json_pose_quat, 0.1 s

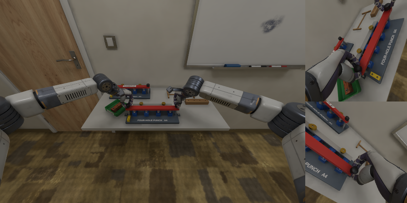R 648 -155 95, 0 1 -100, 100 8 0, 20, tips 14 28 124, 24 63 125, 6 63 125, -10 43 56, -22 42 51. L 647 161 94, 0 1 -100, -81 58 1, 20, tips 15 -29 124, 24 -63 126, 6 -65 125, -10 -43 56, -22 -41 51. Base. Head 0 38. Camera 137 0 523, 79 0 -62, 0 -100 0
{"right": {"position": [0.648, -0.155, 0.095], "rotation": [0.002, -0.678, -0.735, -0.004], "gripper": 0.020, "thumb": [0.014, 0.028, 0.124], "index": [0.024, 0.063, 0.125], "middle": [0.006, 0.063, 0.125], "ring": [-0.010, 0.043, 0.056], "little": [-0.022, 0.042, 0.051]}, "left": {"position": [0.647, 0.161, 0.094], "rotation": [0.002, -0.456, 0.890, 0.006], "gripper": 0.020, "thumb": [0.015, -0.029, 0.124], "index": [0.024, -0.063, 0.126], "middle": [0.006, -0.065, 0.125], "ring": [-0.010, -0.043, 0.056], "little": [-0.022, -0.041, 0.051]}, "base": [0.000, 0.000, 0.000], "head": [0.003, 0.666]}

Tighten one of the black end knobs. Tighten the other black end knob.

{"right": {"position": [0.648, -0.155, 0.096], "rotation": [-0.002, -0.800, -0.600, -0.001], "gripper": 0.005, "thumb": [0.018, 0.044, 0.119], "index": [0.022, 0.056, 0.123], "middle": [0.006, 0.055, 0.121], "ring": [-0.011, 0.043, 0.056], "little": [-0.021, 0.041, 0.051]}, "left": {"position": [0.646, 0.161, 0.096], "rotation": [0.001, -0.289, 0.957, 0.001], "gripper": 0.005, "thumb": [0.014, -0.036, 0.122], "index": [0.023, -0.057, 0.124], "middle": [0.006, -0.060, 0.123], "ring": [-0.010, -0.042, 0.056], "little": [-0.021, -0.041, 0.052]}}
